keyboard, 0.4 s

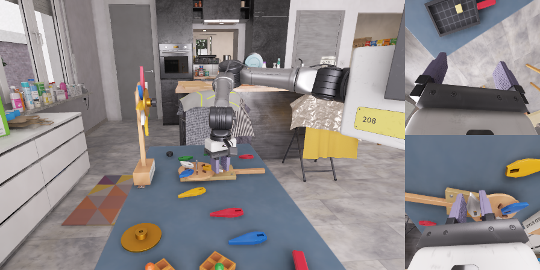R 56 341 723, 0 100 0, -89 0 -45, 28. L 308 110 203, -24 95 20, 60 -2 80, 94. Base. Camera 1159, 0 30 95, 100 1 0

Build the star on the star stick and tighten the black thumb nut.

R> a21 w8 q16 x28
